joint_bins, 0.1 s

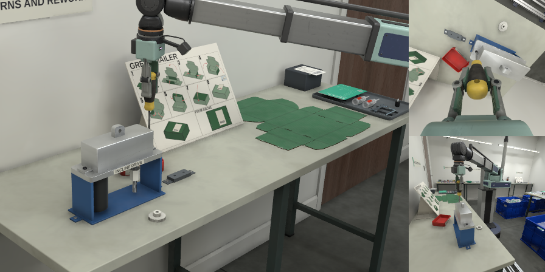R joints 48 97 189 205 0 -97 18, 618 -627 1072, 0 0 -100, 91 42 0, 31. Torso joints 704. Camera 1678 520 1581, -69 -62 -38, -68 73 5

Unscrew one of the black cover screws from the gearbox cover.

128 128 128 128 128 128 84 73 128
